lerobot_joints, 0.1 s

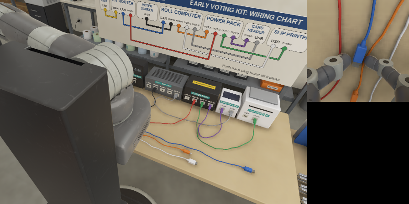R joints -81 84 -48 136 -39 -71 -56, 338 127 23, 1 6 -100, -97 -23 -2, 21, tips 0 -24 176, 30 125 157, 0 21 177, -30 124 157. Torso joints 926. Base. Camera -259 -245 775, 71 25 -66, 38 -92 6
{"j1.pos": -81.1, "j2.pos": 84.3, "j3.pos": -48.4, "j4.pos": 136.1, "j5.pos": -39.1, "j6.pos": -71.3, "j7.pos": -56.4, "grip.pos": 14, "thumb_x.pos": 0.0, "thumb_y.pos": -23.6, "thumb_z.pos": 175.8, "index_x.pos": 30.3, "index_y.pos": 124.7, "index_z.pos": 156.7, "middle_x.pos": 0.0, "middle_y.pos": 21.0, "middle_z.pos": 177.3, "ring_x.pos": -30.3, "ring_y.pos": 124.3, "ring_z.pos": 157.3, "t1.pos": 925.9, "forward.pos": 0.0, "left.pos": 0.0, "turn_left.pos": 0.0}

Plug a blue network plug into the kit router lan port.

{"j1.pos": -79.4, "j2.pos": 85.1, "j3.pos": -48.2, "j4.pos": 136.5, "j5.pos": -38.1, "j6.pos": -72.4, "j7.pos": -58.2, "grip.pos": 15, "thumb_x.pos": 0.0, "thumb_y.pos": -24.4, "thumb_z.pos": 176.1, "index_x.pos": 30.3, "index_y.pos": 124.8, "index_z.pos": 156.7, "middle_x.pos": 0.0, "middle_y.pos": 22.1, "middle_z.pos": 178.3, "ring_x.pos": -30.3, "ring_y.pos": 124.3, "ring_z.pos": 157.3, "t1.pos": 925.6, "forward.pos": 0.2, "left.pos": 0.0, "turn_left.pos": 0.0}
